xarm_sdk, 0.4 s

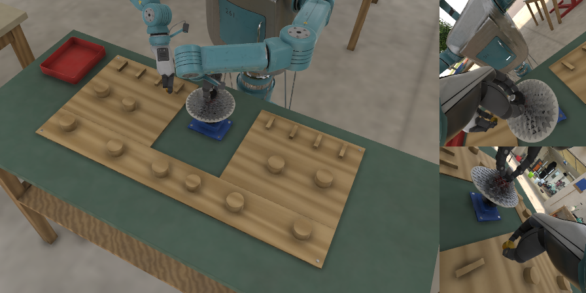R 507 -25 72, 0 0 -100, 70 71 0, 9, tips 15 30 124, 15 63 125, 7 45 63. L 501 140 147, -2 -1 -100, 95 31 -3, 34, tips 16 -22 124, 24 -71 125, 6 -72 125. Base. Camera 1160 662 960, -50 -36 -79, -61 79 2
right.set_servo_cartesian([507.1, -25.3, 72.5, 179.9, 0.2, 135.2])
right.set_gripper_position(75)
right.move_thumb(14.7, 30.3, 124.2)
right.move_index(15.2, 63.1, 124.9)
right.move_middle(6.6, 44.6, 62.7)
left.set_servo_cartesian([501.2, 139.6, 146.7, -178.6, 0.1, 108.1])
left.set_gripper_position(298)
left.move_thumb(16.2, -22.4, 124.2)
left.move_index(24.1, -70.6, 125.2)
left.move_middle(6.5, -71.6, 125.0)
base.move(0.0, 0.0, 0.0)

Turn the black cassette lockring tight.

right.set_servo_cartesian([507.0, -25.5, 72.4, 179.9, 0.2, 135.2])
right.set_gripper_position(0)
right.move_thumb(16.8, 47.5, 119.1)
right.move_index(17.8, 45.9, 119.2)
right.move_middle(6.6, 44.7, 62.6)
left.set_servo_cartesian([501.6, 139.4, 146.9, -179.3, 0.0, 121.5])
left.set_gripper_position(339)
left.move_thumb(16.4, -19.7, 124.6)
left.move_index(24.2, -72.7, 125.3)
left.move_middle(6.5, -74.3, 125.4)
base.move(0.0, 0.2, 0.0)
